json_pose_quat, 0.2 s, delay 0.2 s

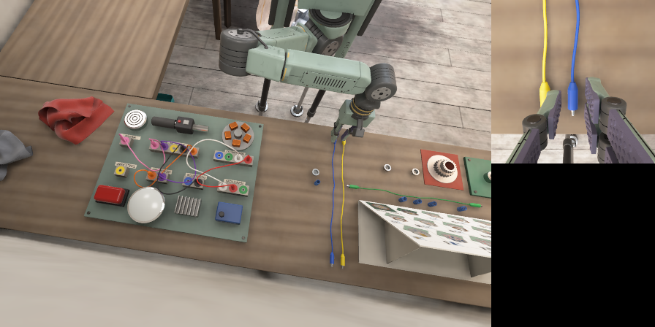R 516 108 49, 8 -1 -100, -3 -100 0, 23. Base. Camera 932 -192 772, -35 -1 -94, -12 99 4
{"arm": {"position": [0.516, 0.108, 0.049], "rotation": [0.002, 0.999, -0.017, 0.040], "gripper": 0.023}, "base": [0.000, 0.000, 0.000]}

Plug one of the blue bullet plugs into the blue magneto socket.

{"arm": {"position": [0.521, 0.108, 0.023], "rotation": [0.000, 1.000, -0.017, -0.019]}}
